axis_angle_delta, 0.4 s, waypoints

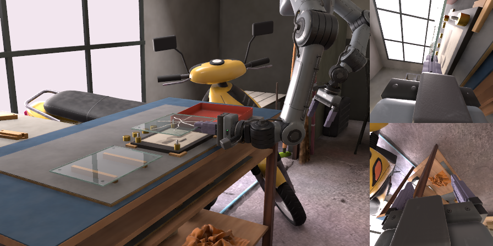R -67 -121 832, 30 0 -95, -73 65 -23, 94. L 251 514 927, 99 -15 -2, -2 1 -100, 3. Base. Camera -167 1670 1260, 36 -90 -25, -93 -37 0

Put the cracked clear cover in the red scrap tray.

right position: 0.0 0.0 0.0
left position: 0.1 -14.8 4.5; rotation: 0.11 0.98 0.17 12.0; gripper: 0.0
base: 0.0 0.0 0.0
